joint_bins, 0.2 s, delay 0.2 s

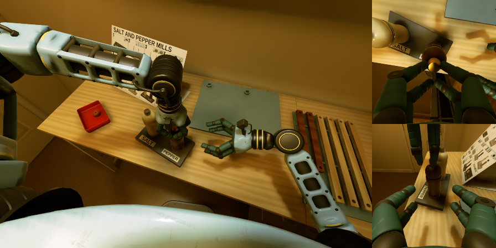R joints -8 32 -13 127 85 -66 33, 360 -39 158, 12 92 -38, 99 -13 0, 65, tips 19 -41 131, 19 41 131, -19 40 131, -19 -41 131. L joints 107 36 -108 124 -82 76 -5, 355 79 183, 0 0 -100, -2 -100 0, 18, tips 18 17 131, 19 -18 131, -19 -8 128, -19 8 128. Torso joints 781. Base. Camera 122 9 607, 53 7 -84, 13 -99 0

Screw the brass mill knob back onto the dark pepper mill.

128 128 128 128 128 128 128 150 128 128 128 128 128 128 128 128 128 128 128 128 125 131 130 125 127 132 31 8 128 128 128 128 128 128 128 129 128 128 127 128 128 128 128 128
